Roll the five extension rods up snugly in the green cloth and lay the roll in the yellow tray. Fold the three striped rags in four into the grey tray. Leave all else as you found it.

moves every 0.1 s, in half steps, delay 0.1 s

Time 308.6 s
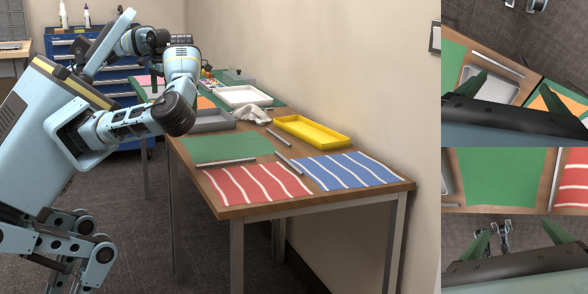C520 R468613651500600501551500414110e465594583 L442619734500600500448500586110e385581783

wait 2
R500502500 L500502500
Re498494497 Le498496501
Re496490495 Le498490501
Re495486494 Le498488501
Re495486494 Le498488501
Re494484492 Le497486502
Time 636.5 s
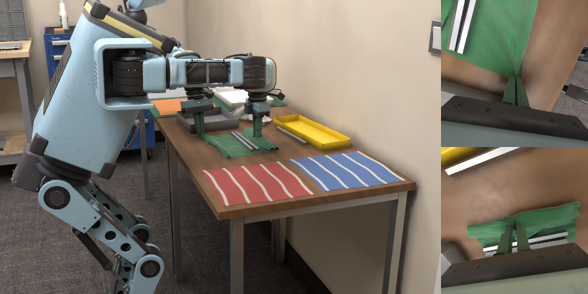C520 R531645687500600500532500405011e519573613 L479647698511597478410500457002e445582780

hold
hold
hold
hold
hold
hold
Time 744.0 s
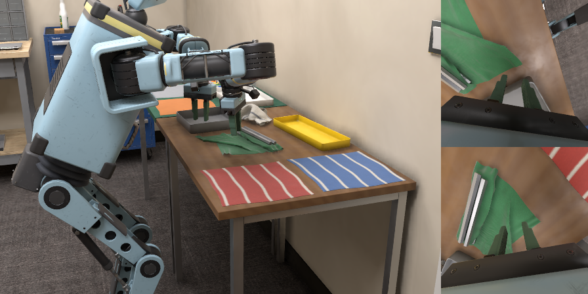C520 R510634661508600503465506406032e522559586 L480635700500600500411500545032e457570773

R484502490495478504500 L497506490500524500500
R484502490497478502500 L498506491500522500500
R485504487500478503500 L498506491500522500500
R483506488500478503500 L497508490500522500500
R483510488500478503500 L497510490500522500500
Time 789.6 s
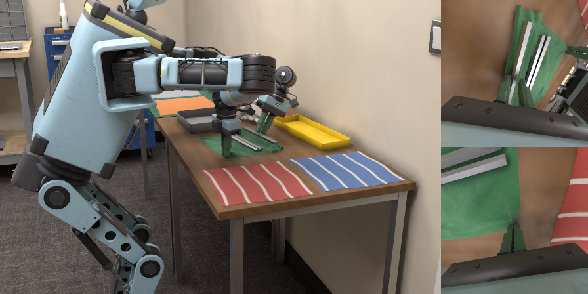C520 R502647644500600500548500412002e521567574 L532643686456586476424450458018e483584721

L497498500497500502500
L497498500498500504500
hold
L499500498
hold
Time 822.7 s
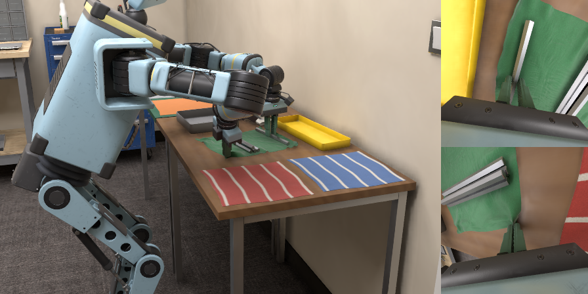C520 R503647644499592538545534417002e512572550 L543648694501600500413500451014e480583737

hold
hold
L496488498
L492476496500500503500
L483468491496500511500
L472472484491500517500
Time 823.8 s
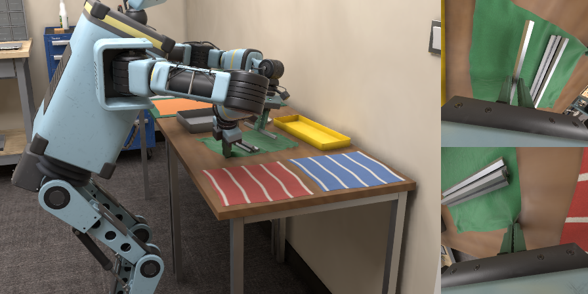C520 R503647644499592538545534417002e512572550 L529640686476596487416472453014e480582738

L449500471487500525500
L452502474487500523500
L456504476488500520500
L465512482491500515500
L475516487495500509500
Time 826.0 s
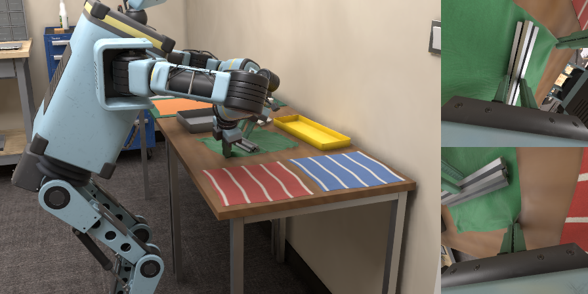C520 R503647644499592538545534417002e512572550 L515644677456587475424450458018e478590738

hold
hold
hold
L507488505
R500500500497500500500 L510476510502502499503
R500500500494500499500 L505470513503506495500e505472509
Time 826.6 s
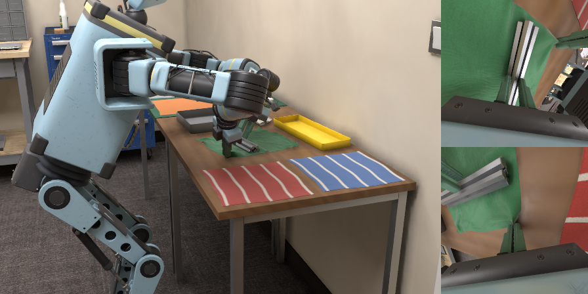C520 R503647644499593538545534417002e512572550 L516642678457587476424450458018e478589738

R498500501494500499500 L497472515506514488500
R498500501494500499500 L490472516508518484500
R500500500494498499500 L485476517508522481503
R500500500494498499500 L482482516508522481500
R500502500493500501500 L481488515506524482500
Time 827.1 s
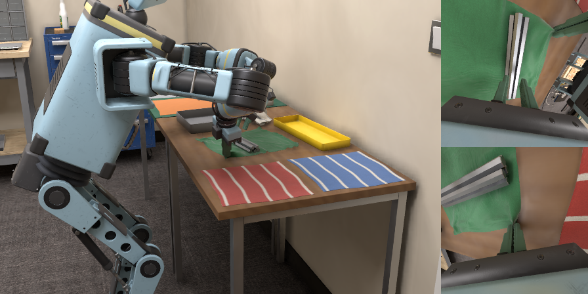C520 R503647644500594533545529416002e514571554 L514635682466593487413463468024e477582744

R500502500493500501500 L478494514503526485500
R500500500493498501500 L477496516500526487500
R500500500494498499500 L474498515499528488500
R500500500494500499500 L472498517499528488504
R500500500493500501500 L471498515499528488500
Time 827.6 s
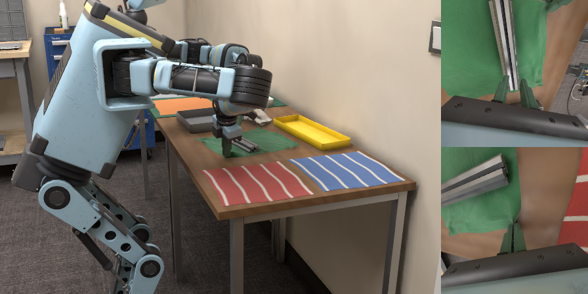C520 R503647644499596527546524415002e516570557 L508634686477597495403476490024e474580751

R500500500492500499500 L468498515500528490500
R500502500492498499500 L468500515500528490500
R500502500494498499500 L467500513499528488500
R500500500494500499500 L469498512499528488500
R500500500493500501500 L469498509499528488503
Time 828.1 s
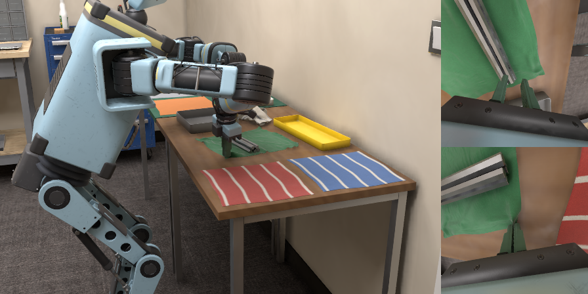C520 R503647644500598521547518413002e517570561 L499634690487599499402487516028e469579759

R500500500493498501500 L471500508499528488500
R500500500493498501500 L471500505500528490500
R500500500493500498500 L472500504500528490500
R500500500493500498500 L474500500499528488500
R500500500493498501500 L476502499499528493500
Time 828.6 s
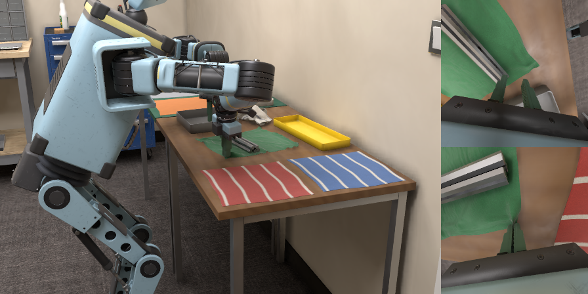C520 R503647644500599514547512413002e519568565 L492633691497600501409497541031e465579764

R500500500493498501500 L476504496500530497500
R500500500493500501500 L478506494499530498500
R500500500493500501500 L478508494500530500500
R500500500494498499500 L478512494500530500500e500498500
R500500500493498498500 L479516493500530500500
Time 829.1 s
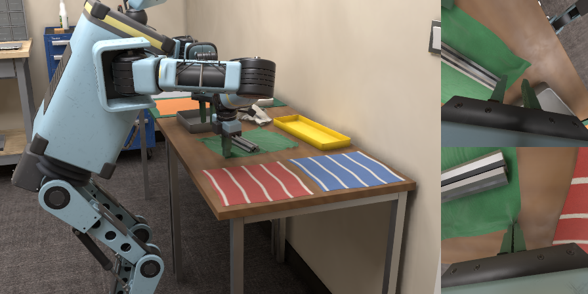C520 R503647644500600508548507413002e520568569 L485635690500600500424500564031e465579764

R500500500492500499500 L479520493500530500500
R500500500493500501500 L478522494500530500500
R500500500494500499500 L481520495500528500500
R502500499494500499500 L485516497500524500500
L488514497500520500500
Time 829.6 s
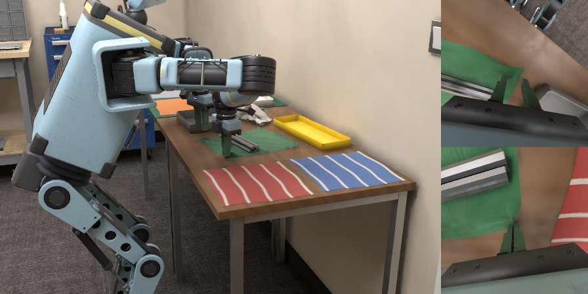C520 R502647644500600502548501412002e520567573 L480640689501600500444500583031e464581764

R500500500497498500500 L490510497500514500500
L496506498
hold
hold
hold
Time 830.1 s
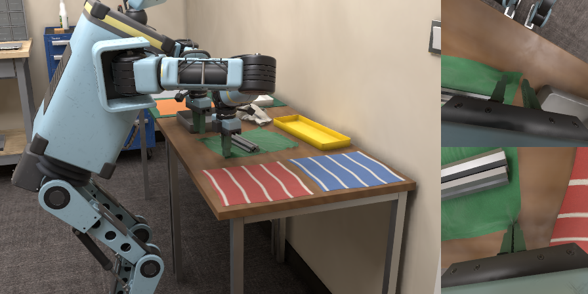C520 R503647644501600500549500413002e521567573 L478642688501600500451500587031e464582764

L501514494
L500528490501502502500
L501534492
L502530496
L500520500
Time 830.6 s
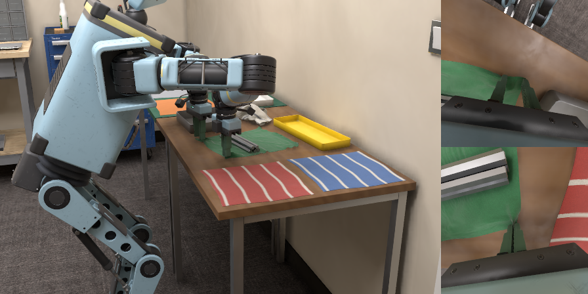C520 R503647644500600500549500413002e521567573 L479648687500600501451499587031e465586762

hold
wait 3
L500502500
L500504500
L500506500
hold
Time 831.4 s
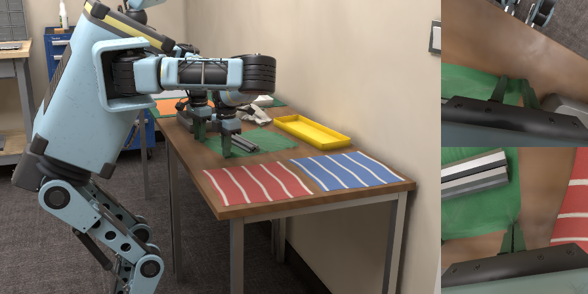C520 R503647644501600500549500413002e521567573 L478649687500600500451500587031e465587762

hold
L500504500
L500504500500500500495
L502504499
L502506499498500501490
L502506499
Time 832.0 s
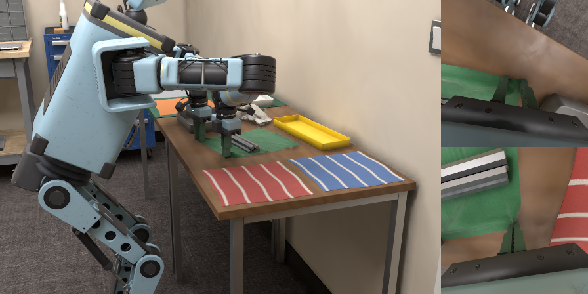C520 R503647644500600500549500413002e521567573 L479650686500600500451500587020e465587762

L500504500501500502497
L500506497
L500506497500500500494
hold
L500504500500500500497
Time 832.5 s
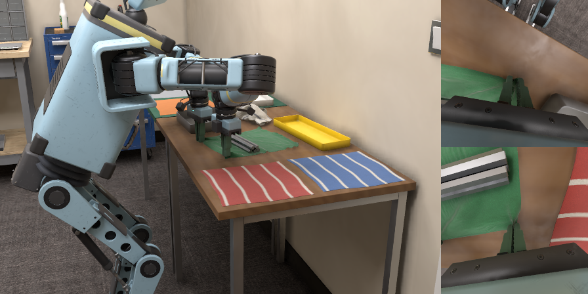C520 R502647644500600500549500413002e521567573 L479650686500600500452500588011e465587761

L502506499
L502506499501498502495
L500506497
hold
hold
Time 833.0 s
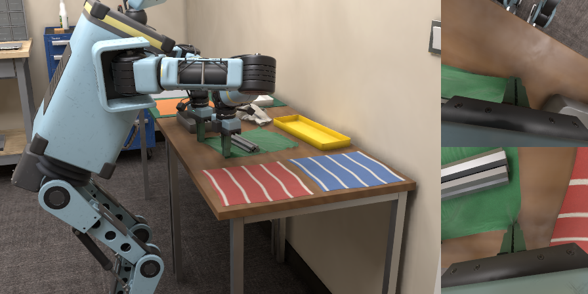C520 R502647644500600500549500413002e521567573 L479650685500600500451500587002e466587761

hold
hold
L498504501
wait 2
R502496503497500502500e502490509 L503496500498502504500
R507490505495502507500 L506486501496502508500
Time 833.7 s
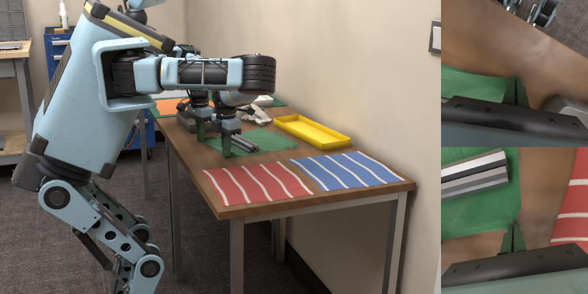C520 R502647644500600500549500413002e521566574 L479650685500600500451500587002e466587761

R509484508493502513500 L508478504494500512500
R511480507492500516500 L511474504491500515500
R513476507491500517500 L515474506491500517500
R516476508489500519500 L516476508489500519500
R517478509488500520500 L515478509489500521500
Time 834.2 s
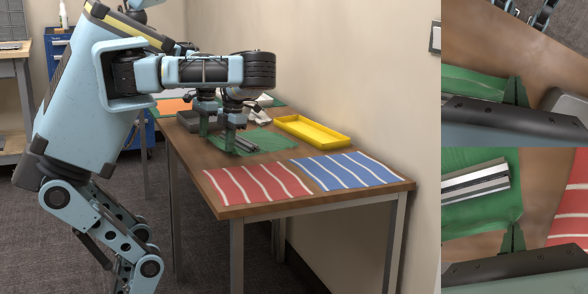C520 R505642646487599493548500412002e521564577 L482644686487599493451500587002e464584763

R515480509488500520500 L515480509489500521500
R515480509489500521500 L513480507489500521500
R513480507489500521500 L513482507488500520500
R513482507489500521500 L515484506488500520500
R515484509488500520500 L515486509490500520500
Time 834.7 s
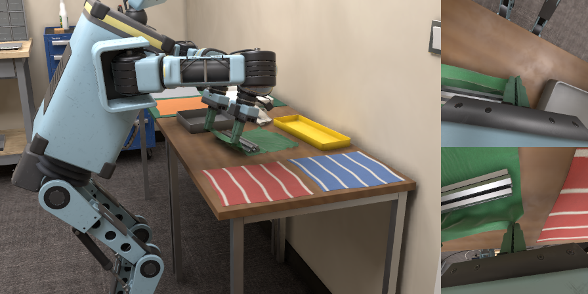C520 R509636648468593483548500412002e522565584 L486638688468593482451501587002e463585764

R516488508488498520500 L515486509490500520500
R516490508488498520500 L517488509490500520500
R517492509488500520500 L517492509488500520500
R519492511489500519500 L517492509488500520500
R520494510491500517500 L517494509489500519500
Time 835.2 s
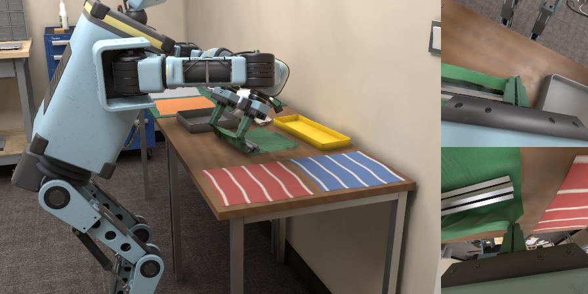C520 R514633651451583472549500413002e522569594 L491635691452583472451500587002e465587762

R517496509490500516500 L517496509492500516500
R513498507491500512500 L513498507494502512500
R509498505495500509500e497502525 L509498505495502509500
L504498502
hold
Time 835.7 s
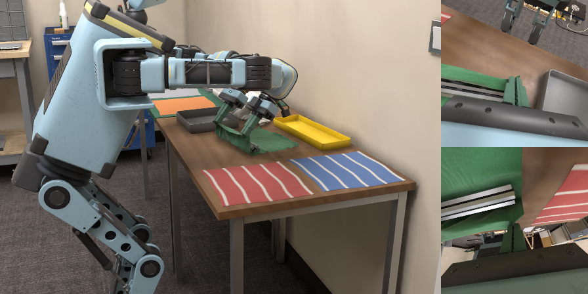C520 R517632653441574467549500413002e521571602 L494634693441574467452500588002e466589759

hold
R503500500498500501500 L503500500500500503500
R507502502497500505500 L507500502498498504500
R509504505495500507500 L511502504498498507500
R512504506495500507500 L512502506495500509500
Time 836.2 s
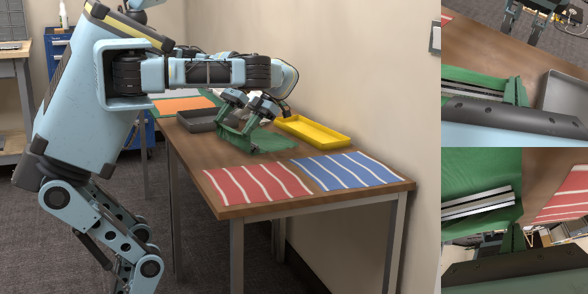C520 R518632653440572466549500413002e521572605 L495634693440573466451500587002e467589758

R515506506495500509500 L513502507494500512500
R516508508494500512500 L517504509496500511500
R517510509493498511500e485516552 L519508508495500509500
R516510508495498509500e484506554 L517510509495500509500
R512508509496500508500e482498552 L513508507496500508500e510496484
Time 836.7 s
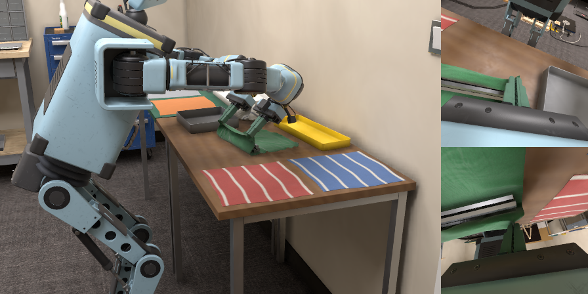C520 R522634655433564462549500413002e517576616 L499635695434565463451500587002e470591753

R509506505497500505500e483494544 L509506505e510490490
R507502502e491494525 L505504503498500501500e505492496
hold
hold
hold
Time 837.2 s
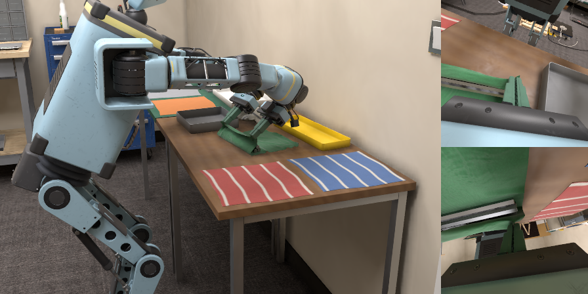C520 R524635656431561461549500413002e515575622 L501636696432562461451500587002e471590752

L498500504500500500510
L495500509500500500519
L494500515502500499500
L495496517502500496505
L498488514504500492500
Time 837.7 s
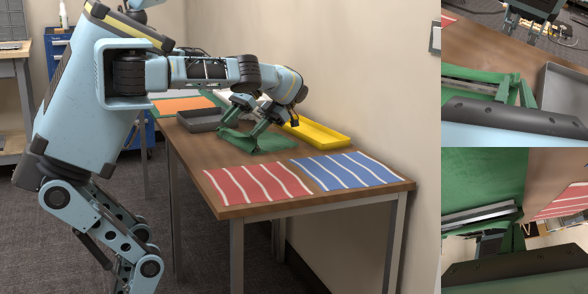C520 R524635656431561461549500413002e515575622 L500636699432563462451500587024e469589755

L501482512506500488500
L500482510507500487500
L497482510507500487500
L495486507507500487500
L492488503507500489500
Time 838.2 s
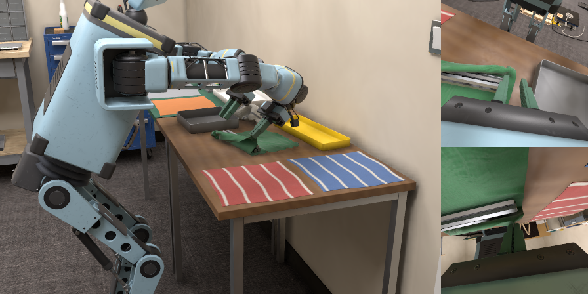C520 R524635656431561461549500413002e515576622 L500632702440573466451500587024e467584760

L493492501505500493500
L494494499503500495500
L497496500502500496500
hold
hold
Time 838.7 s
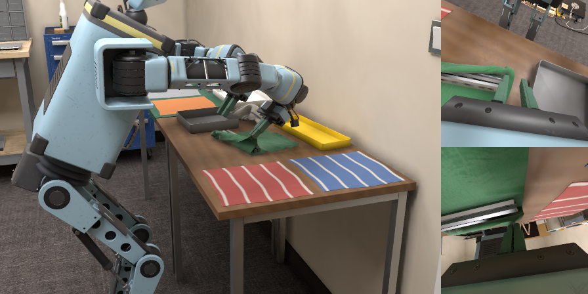C520 R524635656431561461549500413002e515576622 L498630702444577469451500587024e466583762

hold
R496498498502500496500 L496500498500500497500
R488494494504500492500 L491500495502500493503
R481492489507500487500 L485498491505500491500
R477492487510502484500 L482498486507500487500
R476492489511502481500 L479500486509500485500
